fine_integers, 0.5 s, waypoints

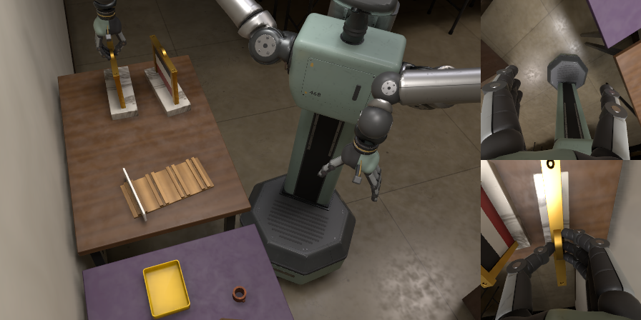R 110 -816 215, 6 -7 -100, 63 -77 9, 10, tips 0 -18 144, 23 10 147, 0 10 147, -23 10 147. L 395 114 281, 0 0 -100, 0 -100 0, 126, tips 0 76 145, 23 -74 147, 0 -74 147, -23 -74 147. Base. Camera 1144 39 1195, -60 -19 -78, -36 93 5
11013,-81567,21485,28802,10205,479,1006,0,-1780,14426,2303,1016,14731,0,996,14692,-2303,965,14709,39457,11440,28122,-31405,-15,33,12610,0,7574,14486,2303,-7402,14656,0,-7402,14656,-2303,-7403,14656,0,0,0

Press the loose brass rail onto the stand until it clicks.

11015,-80221,27703,28805,10213,480,4328,0,-3525,14528,2303,2931,14718,0,2890,14680,-2303,2886,14696,39453,11446,28116,-31415,-14,41,12610,0,7574,14486,2303,-7402,14656,0,-7402,14656,-2303,-7403,14656,-13,-12,2
